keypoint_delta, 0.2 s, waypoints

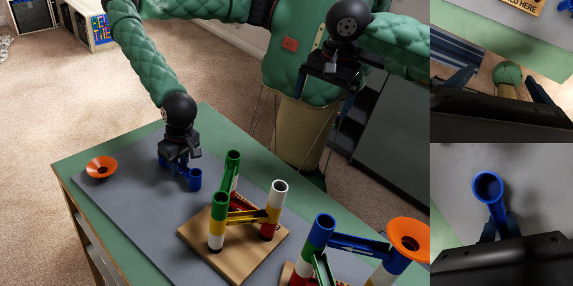R -56 706 680, 0 100 0, -69 0 -73, 23. L 289 465 693, 0 100 0, -79 0 61, 110. Camera 742, 4 66 75, 100 -6 0

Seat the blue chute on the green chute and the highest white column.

R500495500484499483516499517 L500500500
